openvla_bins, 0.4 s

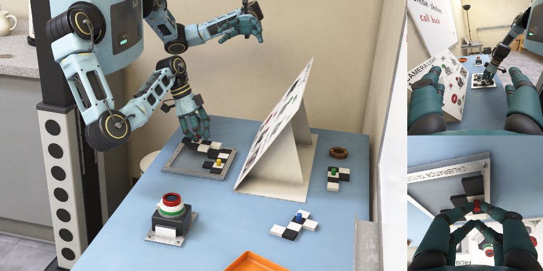R -8 0 1598, 39 88 26, 41 -42 81, 6, tips 19 -8 130, 19 15 131, -19 4 131, -19 -6 130. L 121 -329 1737, -25 52 -82, -96 -3 27, 112, tips 19 66 131, 19 -66 131, -19 -66 131, -19 66 131. Base. Camera 1568, 1 -90 -44

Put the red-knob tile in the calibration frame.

128 130 128 127 130 123 0 128 128 128 128 128 128 128 128 128 128 128 128 128 128 128 128 128 128 255 128 128 128 128 128 128 128 128 128 128 128 128 128 128 128
